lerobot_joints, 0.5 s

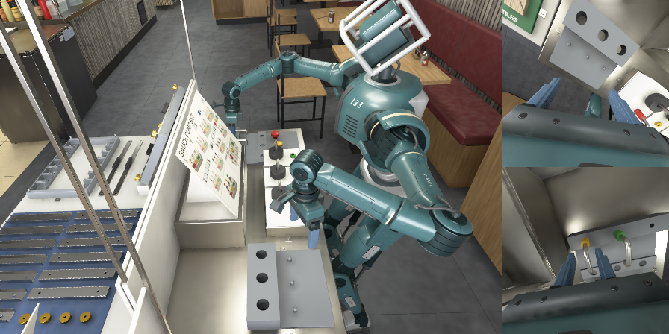R joints 93 42 -100 82 91 -80 40, 547 -249 141, 5 0 -100, -1 -100 0, 36. L joints 112 91 -96 121 -82 105 -129, 323 411 251, 0 1 -100, 35 -94 -1, 90. Torso joints 423. Base. Camera 418 992 913, 4 -79 -61, -100 0 -6
{"right_j1.pos": 92.8, "right_j2.pos": 42.0, "right_j3.pos": -99.8, "right_j4.pos": 81.9, "right_j5.pos": 91.1, "right_j6.pos": -80.3, "right_j7.pos": 40.2, "right_grip.pos": 33, "left_j1.pos": 112.1, "left_j2.pos": 91.2, "left_j3.pos": -95.6, "left_j4.pos": 120.6, "left_j5.pos": -82.1, "left_j6.pos": 104.6, "left_j7.pos": -129.4, "left_grip.pos": 82, "t1.pos": 423.1, "forward.pos": 0.0, "left.pos": 0.0, "turn_left.pos": 0.0}

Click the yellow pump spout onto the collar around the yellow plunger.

{"right_j1.pos": 90.8, "right_j2.pos": 41.5, "right_j3.pos": -100.7, "right_j4.pos": 81.1, "right_j5.pos": 90.1, "right_j6.pos": -77.8, "right_j7.pos": 39.6, "right_grip.pos": 33, "left_j1.pos": 112.0, "left_j2.pos": 91.3, "left_j3.pos": -95.8, "left_j4.pos": 120.6, "left_j5.pos": -82.3, "left_j6.pos": 104.3, "left_j7.pos": -129.4, "left_grip.pos": 82, "t1.pos": 424.7, "forward.pos": 0.0, "left.pos": 0.0, "turn_left.pos": 0.0}
